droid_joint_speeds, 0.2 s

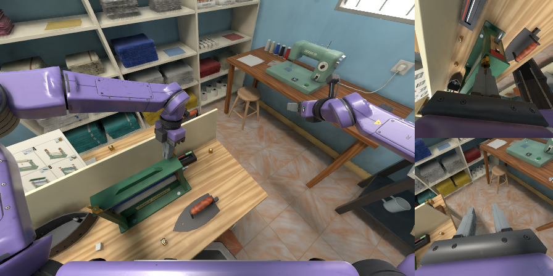R joints 135 79 48 115 51 49 30, 603 -349 324, 82 9 -57, 11 -99 0, 38. L joints 131 22 47 101 101 101 -16, 432 142 246, -27 22 -94, -62 -78 0, 4. Torso joints 832. Base. Head 0 50. Camera 127 0 703, 64 0 -77, 0 -100 0

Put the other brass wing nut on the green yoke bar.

[0.00, -0.01, 0.00, -0.01, 0.00, -0.01, 0.00, 0.60, -0.02, 0.00, 0.00, 0.00, -0.01, -0.03, 0.02, 1.00, 0.000, 0.000, 0.000, 0.00, 0.00, 0.00]
